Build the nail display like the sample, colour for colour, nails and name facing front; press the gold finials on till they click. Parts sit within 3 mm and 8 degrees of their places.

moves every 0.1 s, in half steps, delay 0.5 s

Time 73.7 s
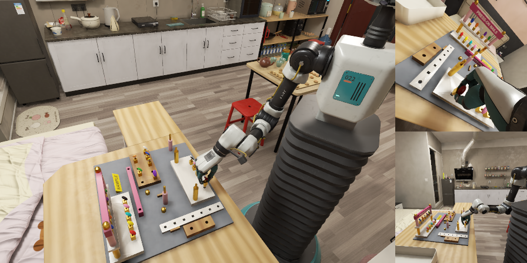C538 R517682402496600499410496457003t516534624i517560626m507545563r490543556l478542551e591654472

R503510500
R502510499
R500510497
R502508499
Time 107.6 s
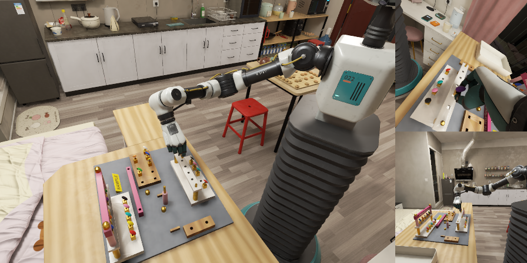C538 R492661419513599506543500410003t515534624i516560625m506545563r490542556l478542551e539616481

R502500499502502499500
R500502497500502497500
R502504496498502497500
R502504496
hold
R503500500
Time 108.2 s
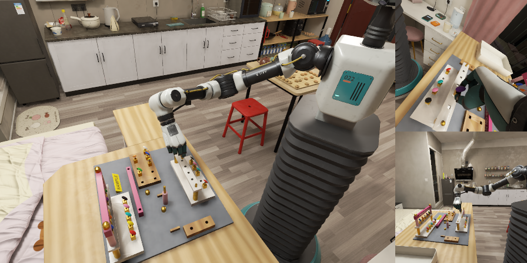C538 R492662419514599506543500410003t515534624i516560625m506545563r490542556l478542551e539616480

R503504500
R503508500
R503508500
R503508500
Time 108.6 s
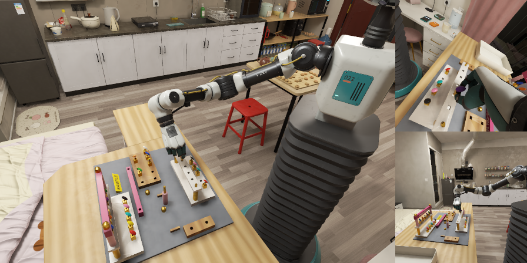C538 R492664419516599505542498409003t515534624i516560625m506545563r490542556l478542551e539617479

R503510500
R503510500
R503508500
R503506500
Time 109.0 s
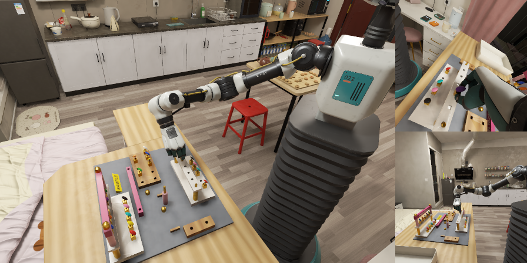C538 R492665419516599505542498409003t515534624i516560625m506545563r490542556l478542551e539618478

hold
R503496500
hold
hold
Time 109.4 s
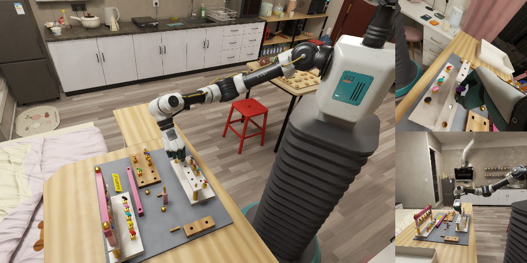C538 R492667419516599505542498409003t515534624i516560625m506545563r490542556l478542551e540619477

hold
hold
hold
Rt502511497i502488496
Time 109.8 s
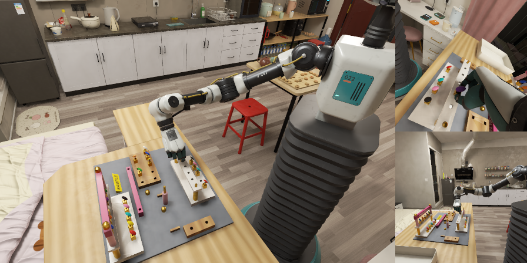C538 R492668419515599505542498409003t516534624i516560625m506545563r490542556l478542551e540619477

Rt501505499i501495499
Rt500499500i500501500
Rt500497500i500503500
Rt500496500i499504500
Rt500494500i499506500m500498503r500500503l501498502
Rm500498505r500499504l500499503
Rm500499508r500497504l501498505
Rr500499505l500499504
R504486499m500500504r500499505
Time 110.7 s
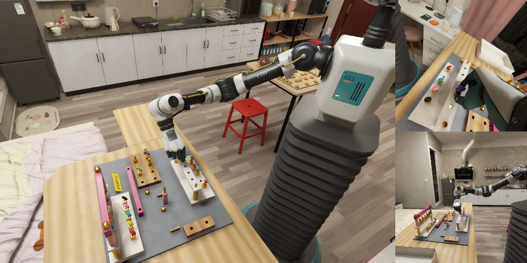C538 R492668419515599505542498409006t516532624i516561626m506545563r490542556l478542551e540619477

R504472499m500500502r500501503l500500502
R503448500m500500502r500500502
R503432500t499498500i500501500r500500502l500500502
R497436502500502500500m500501502
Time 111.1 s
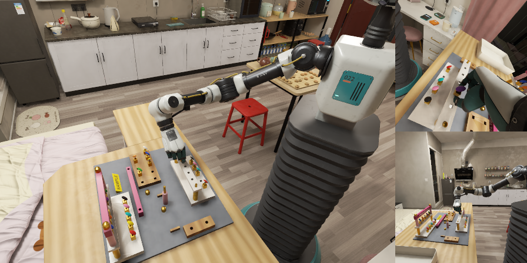C538 R492668419515599505542498409014t516526624i515567626m506543568r490541560l478540554e540619477

R492456506500504500500i500501500l501500501
R477478513500510500500
R462490523500516500500l501499501
R447496530500528503500
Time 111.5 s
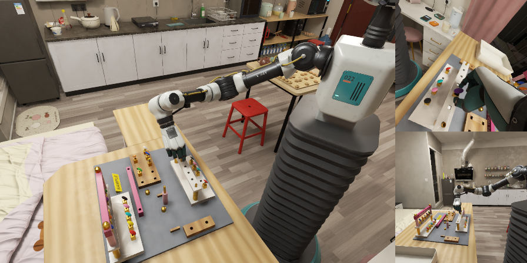C538 R492663419515599505542498409014t515526624i515568626m507543572r490540565l478540558e539617479

R438496534499540506500
R433496538501554507500
R431498539501566507500
R433504538500576510500
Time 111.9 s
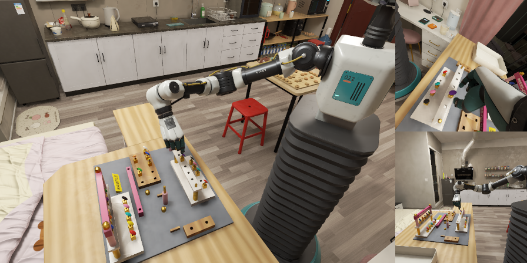C538 R491654419515599505540499408017t515524624i515569626m507544574r490540566l479540559e537612481

R439512536502580512500
R444524532503582510500
R450536527505582509500
R455548523505582509500
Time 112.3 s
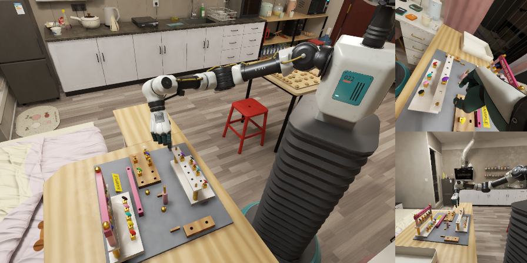C538 R479654425514599502519499402017t515524624i515569626m507544574r490540566l479539560e536608485

R458558521506582508500
R465560517505572506500
R472556512507560505500
R483544508505542503500
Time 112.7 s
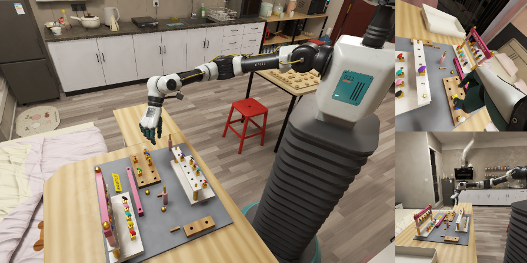C538 R464657434507600497462500408017t515524624i515569626m507544574r490540566l479539560e538601497

R494530502502524503500
R500516500501510502500
hold
hold
